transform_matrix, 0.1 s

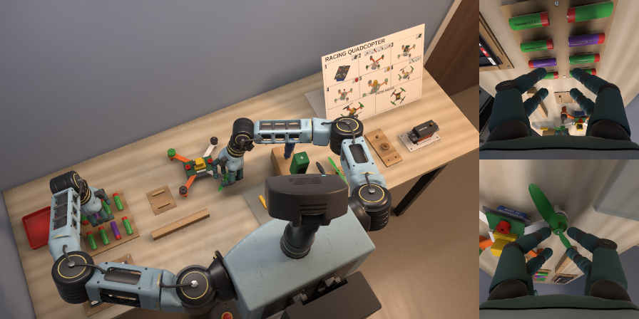R 456 -13 73, -9 33 -94, -96 -27 0, 22, tips 19 -19 131, 19 19 131, -19 19 131, -19 -18 131. L 497 385 98, -5 -23 -97, 99 -14 -2, 36, tips 18 26 131, 19 -26 131, -19 -26 131, -19 26 131. Base. Camera -175 285 1477, 42 -23 -88, -44 -90 3
right matrix: 0.255 -0.963 -0.091 0.456 -0.903 -0.271 0.334 -0.013 -0.346 -0.003 -0.938 0.073; gripper: 0.022; thumb: 0.019 -0.019 0.131; index: 0.019 0.019 0.131; middle: -0.019 0.019 0.131; ring: -0.019 -0.018 0.131
left matrix: 0.128 0.990 -0.054 0.497 0.963 -0.137 -0.233 0.385 -0.238 -0.023 -0.971 0.098; gripper: 0.036; thumb: 0.018 0.026 0.131; index: 0.019 -0.026 0.131; middle: -0.019 -0.026 0.131; ring: -0.019 0.026 0.131
base: 0.000 0.000 0.000

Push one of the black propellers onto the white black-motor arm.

right matrix: 0.255 -0.963 -0.092 0.456 -0.903 -0.271 0.334 -0.013 -0.346 -0.002 -0.938 0.094; index: 0.019 0.020 0.131; middle: -0.019 0.018 0.131; ring: -0.019 -0.018 0.130
left matrix: 0.161 0.985 -0.064 0.494 0.957 -0.171 -0.232 0.380 -0.240 -0.024 -0.971 0.122; gripper: 0.027; thumb: 0.018 0.021 0.131; index: 0.019 -0.022 0.131; middle: -0.019 -0.021 0.131; ring: -0.019 0.021 0.131
